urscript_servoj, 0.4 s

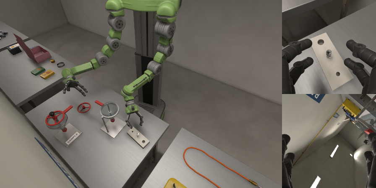R joints 37 20 17 54 -127 113 -77, 617 -291 307, 58 82 0, -62 44 -65, 126, tips 19 -74 147, 18 74 147, -18 74 147, -18 -74 147. L joints -21 -8 42 55 109 79 -40, 614 181 134, 60 51 -61, 65 -76 0, 57, tips 19 36 147, 18 -37 147, -18 -37 147, -18 37 147. Torso joints 770. Base. Camera 1114 478 1073, -62 -30 -73, -40 92 -4
servoj([0.6523, 0.3427, 0.2920, 0.9448, -2.2181, 1.9667, -1.3444]) # right
rq_move(0) # right
set_thumb([0.019, -0.074, 0.147]) # right
set_index([0.018, 0.074, 0.147]) # right
set_middle([-0.018, 0.074, 0.147]) # right
set_ring([-0.018, -0.074, 0.147]) # right
servoj([-0.3627, -0.1332, 0.7311, 0.9560, 1.8998, 1.3794, -0.6999]) # left
rq_move(140) # left
set_thumb([0.019, 0.036, 0.147]) # left
set_index([0.018, -0.037, 0.147]) # left
set_middle([-0.018, -0.037, 0.147]) # left
set_ring([-0.018, 0.037, 0.147]) # left
set_torso([0.770])
set_base([0.000, 0.000, 0.0000])

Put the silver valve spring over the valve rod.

servoj([0.6515, 0.3453, 0.2905, 0.9419, -2.2180, 1.9658, -1.3454]) # right
set_ring([-0.018, -0.073, 0.147]) # right
servoj([-0.3323, -0.0762, 0.6682, 0.9040, 1.9200, 1.2963, -0.6526]) # left
rq_move(168) # left
set_thumb([0.019, 0.027, 0.147]) # left
set_index([0.018, -0.028, 0.147]) # left
set_middle([-0.018, -0.028, 0.147]) # left
set_ring([-0.018, 0.029, 0.147]) # left
set_base([0.000, 0.000, -0.0003])
